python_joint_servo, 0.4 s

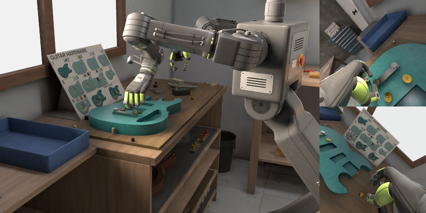R joints 88 56 -80 119 65 -72 49, 482 -177 185, 0 0 -100, 96 28 0, 27, tips 15 26 124, 24 68 125, 6 68 125, -10 40 66, -21 39 60. L joints 102 26 -118 100 85 -101 161, 457 200 86, 0 0 -100, -1 -100 0, 11, tips 18 -28 106, 18 -66 108, 6 -43 74, -10 -40 66, -21 -39 59. Torso joints 368. Base. Camera -333 1240 496, 52 -80 -29, -84 -55 1
right.servo_j([1.531, 0.974, -1.401, 2.072, 1.139, -1.258, 0.856])
right.gripper.move(0.027)
right.move_thumb(0.015, 0.026, 0.124)
right.move_index(0.024, 0.068, 0.125)
right.move_middle(0.006, 0.068, 0.125)
right.move_ring(-0.010, 0.040, 0.066)
right.move_little(-0.021, 0.039, 0.060)
left.servo_j([1.786, 0.447, -2.064, 1.743, 1.490, -1.763, 2.810])
left.gripper.move(0.011)
left.move_thumb(0.018, -0.028, 0.106)
left.move_index(0.018, -0.066, 0.108)
left.move_middle(0.006, -0.043, 0.074)
left.move_ring(-0.010, -0.040, 0.066)
left.move_little(-0.021, -0.039, 0.059)
torso.move(0.368)
base.move(0.000, 0.000, 0.000)

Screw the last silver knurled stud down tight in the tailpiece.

right.move_ring(-0.010, 0.040, 0.065)
left.servo_j([1.757, 0.440, -2.073, 1.733, 1.467, -1.745, 2.820])
left.gripper.move(0.012)
left.move_thumb(0.018, -0.028, 0.107)
